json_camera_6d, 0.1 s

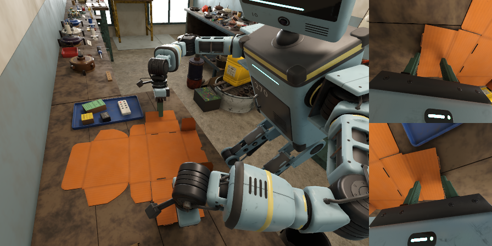R -116 -55 914, -3 88 47, -22 -46 86, 52. L -10 253 555, -12 61 78, -19 -79 59, 51. Base. Camera 574, 7 -77 -64
{"right": {"position": [-0.116, -0.055, 0.914], "rotation": [-0.976, 0.078, -0.202, -0.215, -0.459, 0.862], "gripper": 0.052}, "left": {"position": [-0.010, 0.253, 0.555], "rotation": [-0.974, 0.078, -0.214, -0.192, -0.788, 0.585], "gripper": 0.051}, "base": [0.000, 0.000, 0.000]}

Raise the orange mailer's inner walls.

{"right": {"position": [-0.112, -0.063, 0.900], "rotation": [-0.976, 0.075, -0.205, -0.218, -0.253, 0.943], "gripper": 0.050}, "left": {"position": [-0.011, 0.237, 0.550], "rotation": [-0.975, 0.075, -0.208, -0.156, -0.900, 0.408], "gripper": 0.050}, "base": [0.000, 0.000, 0.000]}
